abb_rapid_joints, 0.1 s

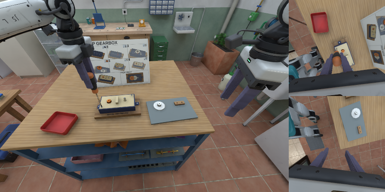R joints 104 58 -83 110 -76 105 -20, 409 -270 1089, 0 0 -100, 96 -27 0, 71. L joints 106 41 -93 82 -79 99 -53, 520 242 1078, 0 0 -100, 100 -9 0, 29. Torso joints 396. Camera 151 3 1368, 71 2 -70, 3 -100 0
T_ROB_R: MoveAbsJ [103.5,57.8,-82.6,110.0,-76.4,105.2,-19.6], vmax, fine, tool0;
T_ROB_R: g_MoveTo 71.4;
T_ROB_L: MoveAbsJ [106.0,40.6,-93.3,82.5,-78.7,98.7,-52.8], vmax, fine, tool0;
T_ROB_L: g_MoveTo 28.9;
Set_torso [396.1];

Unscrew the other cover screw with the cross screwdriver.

T_ROB_R: MoveAbsJ [103.5,57.7,-82.6,109.9,-76.4,105.2,-19.6], vmax, fine, tool0;
T_ROB_L: MoveAbsJ [106.3,40.9,-94.2,82.9,-78.4,98.0,-24.8], vmax, fine, tool0;
T_ROB_L: g_MoveTo 0.2;
